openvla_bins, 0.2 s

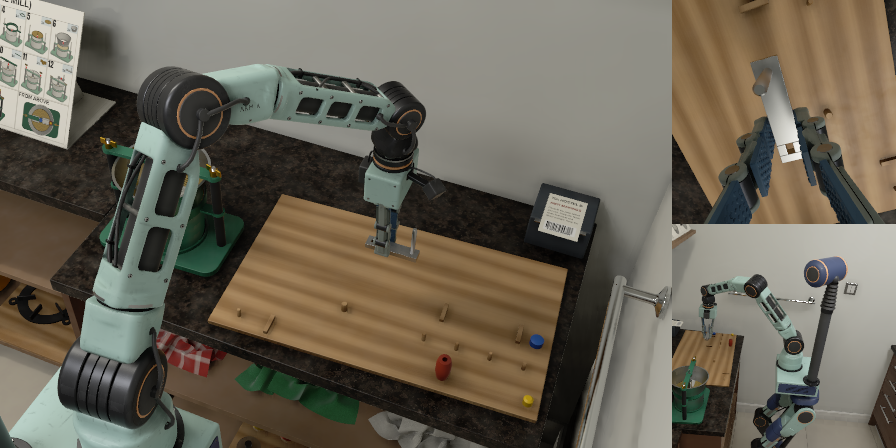R 87 27 1425, -2 70 71, -38 65 -65, 21. Base. Camera 2013, 2 -71 -71

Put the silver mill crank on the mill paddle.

94 110 129 128 127 128 0 128 128 128
